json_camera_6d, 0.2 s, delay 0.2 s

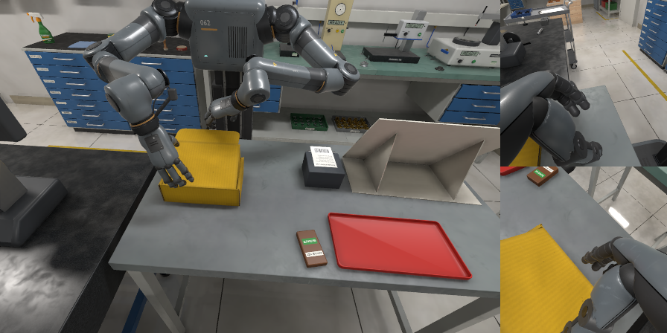R -197 -14 660, 12 29 95, 34 89 -31, 96, tips 17 -13 122, 29 106 124, 6 107 125, -18 107 121. L -98 -172 834, -6 32 94, 100 -3 7, 50, tips 17 -13 123, 27 -79 125, 6 -80 125, -16 -81 122. Base. Camera 584, 3 -75 -66
{"right": {"position": [-0.197, -0.014, 0.660], "rotation": [0.934, -0.357, -0.006, 0.337, 0.890, -0.308], "gripper": 0.096, "thumb": [0.017, -0.013, 0.122], "index": [0.029, 0.106, 0.124], "middle": [0.006, 0.107, 0.125], "ring": [-0.018, 0.107, 0.121]}, "left": {"position": [-0.098, -0.172, 0.834], "rotation": [-0.056, -0.946, 0.319, 0.997, -0.035, 0.074], "gripper": 0.050, "thumb": [0.017, -0.013, 0.123], "index": [0.027, -0.079, 0.125], "middle": [0.006, -0.080, 0.125], "ring": [-0.016, -0.081, 0.122]}, "base": [0.000, 0.000, 0.000]}

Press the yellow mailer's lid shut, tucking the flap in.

{"right": {"position": [-0.177, 0.009, 0.656], "rotation": [0.989, -0.149, -0.013, 0.146, 0.980, -0.133], "gripper": 0.096, "thumb": [0.017, -0.013, 0.122], "index": [0.029, 0.106, 0.124], "middle": [0.006, 0.107, 0.125], "ring": [-0.018, 0.108, 0.121]}, "left": {"position": [-0.107, -0.183, 0.823], "rotation": [-0.057, -0.941, 0.335, 0.996, -0.033, 0.077], "gripper": 0.051, "thumb": [0.017, -0.013, 0.124], "index": [0.026, -0.080, 0.125], "middle": [0.006, -0.080, 0.125], "ring": [-0.016, -0.080, 0.122]}, "base": [0.000, 0.000, 0.000]}
